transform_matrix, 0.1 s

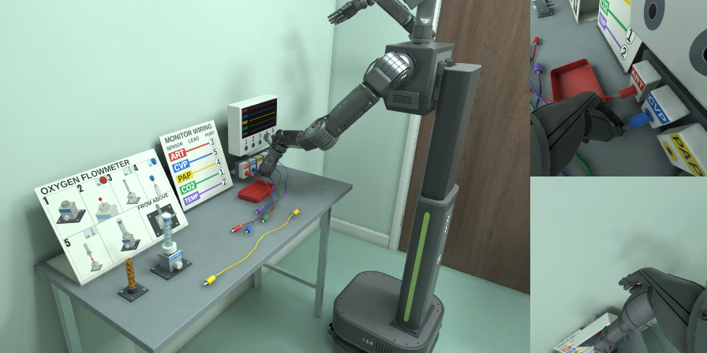R 522 -225 711, 29 90 -34, 82 -41 -40, 81, tips 13 -10 103, 18 89 104, 3 90 105, -11 90 102, -24 88 86. L 591 228 41, 49 -36 -80, 4 -90 42, 0, tips 7 -39 103, 14 -40 105, 5 -37 57, -8 -34 52, -18 -33 46. Base. Camera -407 1519 736, 55 -73 -40, -79 -61 1
right matrix: 0.495 0.819 0.290 0.522 0.161 -0.415 0.896 -0.225 0.854 -0.397 -0.337 0.711; gripper: 0.081; thumb: 0.013 -0.010 0.103; index: 0.018 0.089 0.104; middle: 0.003 0.090 0.105; ring: -0.011 0.090 0.102; little: -0.024 0.088 0.086
left matrix: 0.873 0.037 0.485 0.591 0.236 -0.905 -0.355 0.228 0.426 0.425 -0.799 0.041; gripper: 0.000; thumb: 0.007 -0.039 0.103; index: 0.014 -0.040 0.105; middle: 0.005 -0.037 0.057; ring: -0.008 -0.034 0.052; little: -0.018 -0.033 0.046
base: 0.000 0.000 0.000

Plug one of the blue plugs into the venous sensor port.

right matrix: 0.495 0.819 0.290 0.522 0.160 -0.414 0.896 -0.225 0.854 -0.397 -0.336 0.710
left matrix: 0.873 0.036 0.487 0.603 0.236 -0.904 -0.356 0.228 0.428 0.425 -0.798 0.040; thumb: 0.015 -0.060 0.094; index: 0.019 -0.019 0.093; middle: 0.005 -0.037 0.054; ring: -0.008 -0.034 0.050; little: -0.018 -0.033 0.045
